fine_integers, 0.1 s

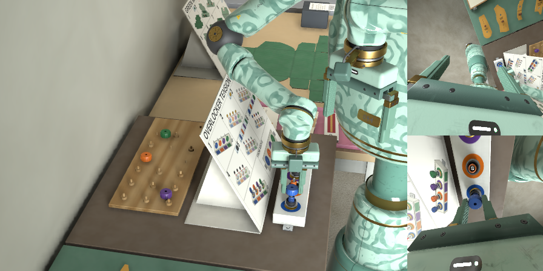R 214 -143 86, 0 0 -100, -71 71 0, 30. L 389 134 467, 0 0 -100, 0 -100 0, 110. Base. Camera 1264 729 1080, -56 -64 -53, -75 66 -1
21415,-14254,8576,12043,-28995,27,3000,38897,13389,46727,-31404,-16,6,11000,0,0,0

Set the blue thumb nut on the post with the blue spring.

21367,-14195,8043,12051,-29002,19,2071,38897,13373,46732,-31406,-12,3,11000,6,-16,2
